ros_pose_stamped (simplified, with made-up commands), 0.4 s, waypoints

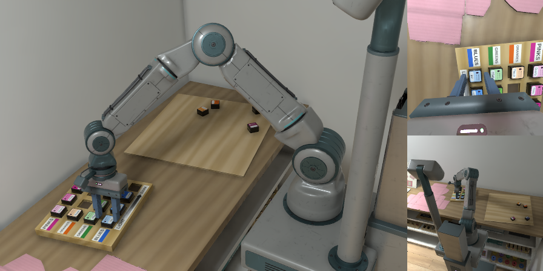R 511 315 56, -3 14 -99, 97 22 0, 41. Base. Camera -219 945 877, 46 -70 -54, -85 -52 -5
pose: {position: {x: 0.5111, y: 0.3152, z: 0.0564}, orientation: {x: -0.622, y: -0.780, z: -0.046, w: 0.055}}
gripper: {position: 0.0412}
base: {forward: 0.0000, left: 0.0000, turn_left: 0.000}

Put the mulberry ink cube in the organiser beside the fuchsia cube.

pose: {position: {x: 0.5029, y: 0.2700, z: 0.0850}, orientation: {x: -0.694, y: -0.717, z: -0.045, w: 0.043}}
base: {forward: 0.0000, left: 0.0000, turn_left: -0.001}
